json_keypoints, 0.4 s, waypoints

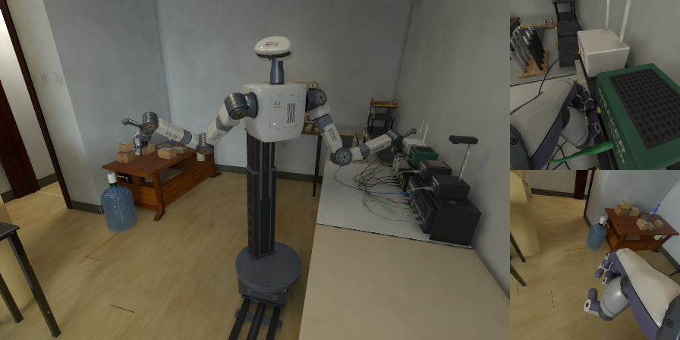R -190 -692 286, 4 -33 -94, -99 -13 0, 11, tips 17 28 106, 17 66 108, 7 43 74, -10 40 66, -21 39 59. L 290 789 179, 39 43 -81, 75 -66 2, 0, tips 15 -41 104, 18 -61 109, 7 -45 63, -10 -43 55, -22 -42 51. Base. Camera 1206 -669 719, -83 39 -39, 43 90 -1
{"right": {"points": [-195.5, -652.7, 399.4, -174.6, -690.2, 286.2, -205.6, -694.3, 286.2], "thumb": [17.3, 28.1, 106.1], "index": [17.3, 65.6, 108.1], "middle": [6.6, 43.2, 73.9], "ring": [-10.3, 40.4, 66.1], "little": [-21.2, 39.3, 59.2]}, "left": {"points": [242.3, 737.3, 276.7, 297.1, 782.2, 179.3, 282.1, 795.4, 178.9], "thumb": [14.6, -40.8, 104.4], "index": [18.0, -60.6, 108.5], "middle": [6.7, -45.0, 62.9], "ring": [-10.3, -43.0, 55.4], "little": [-22.2, -41.6, 50.8]}, "base": [0.0, 0.0, 0.000]}

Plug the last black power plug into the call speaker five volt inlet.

{"right": {"points": [-195.3, -652.7, 399.5, -174.5, -690.2, 286.3, -205.9, -694.3, 286.4], "thumb": [17.4, 27.7, 106.2], "index": [17.6, 66.1, 108.3], "middle": [6.6, 43.2, 74.0], "ring": [-10.3, 40.5, 65.6], "little": [-20.9, 39.3, 59.1]}, "left": {"points": [242.0, 737.4, 276.6, 300.0, 779.6, 179.5, 278.8, 798.2, 179.0], "thumb": [17.8, -28.4, 106.7], "index": [17.6, -65.4, 107.5], "middle": [6.7, -43.7, 71.3], "ring": [-10.2, -40.2, 63.8], "little": [-21.2, -39.6, 57.5]}}
